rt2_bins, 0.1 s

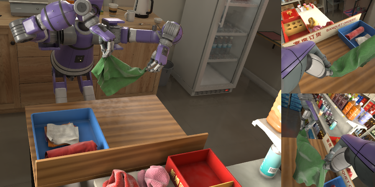R 496 5 378, 3 7 -100, 67 74 7, 0, tips 14 40 125, 21 51 126, 4 50 127, -13 47 121. L 496 231 289, -32 -37 -87, -94 21 26, 0, tips 14 -40 125, 20 -51 126, 4 -46 125, -12 -47 121. Base. Camera 1634 -404 927, -75 41 -52, 39 91 16

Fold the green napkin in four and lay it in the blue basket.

0 129 129 124 128 129 117 254 128 128 128 128 128 128 128 128 128 128 128 128 129 131 133 135 121 127 255 128 128 128 128 128 128 128 128 128 128 128 128 128 128 128
